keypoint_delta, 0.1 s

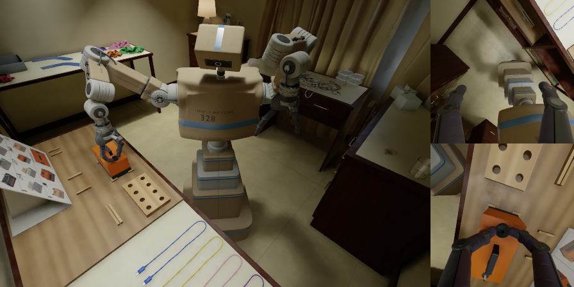R -424 638 670, 1 100 -1, -49 0 -87, 18, tips 0 -17 146, 0 18 146. L 237 443 617, 0 100 0, -100 0 -9, 126, tips 0 75 146, 0 -74 147. Base. Camera 1556, 1 64 77, 100 -2 0

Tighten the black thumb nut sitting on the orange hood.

R500500499492499486505499513t500515494i500479491 L500500500500500500500500500 B500500500
